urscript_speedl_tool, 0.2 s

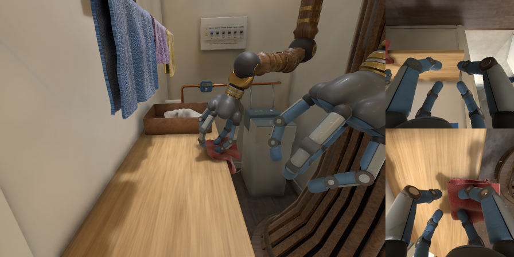R 54 300 633, -40 92 1, 64 29 -71, 57, tips 0 -38 179, 39 1 179, 1 39 179, -38 0 179. L 181 199 299, -53 85 1, 59 37 -71, 55, tips 0 38 179, 38 0 179, 0 -38 179, -38 0 179. Base. Camera 1202, -1 36 93, 100 3 0

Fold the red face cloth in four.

speedl(in_tool([-0.026, -0.025, 0.016, 0.00, 0.00, 0.00]), a=5) # right
rq_move(176) # right
set_thumb([0.000, 0.000, 0.000]) # right
set_index([0.000, 0.000, 0.000]) # right
set_middle([0.000, 0.000, 0.000]) # right
set_ring([0.000, 0.000, 0.000]) # right
speedl(in_tool([0.000, 0.000, 0.000, 0.00, 0.00, 0.00]), a=5) # left
rq_move(182) # left
set_thumb([0.000, 0.000, 0.000]) # left
set_index([0.000, 0.000, 0.000]) # left
set_middle([0.000, 0.000, 0.000]) # left
set_ring([0.000, 0.000, 0.000]) # left
set_base([0.000, 0.000, 0.00])
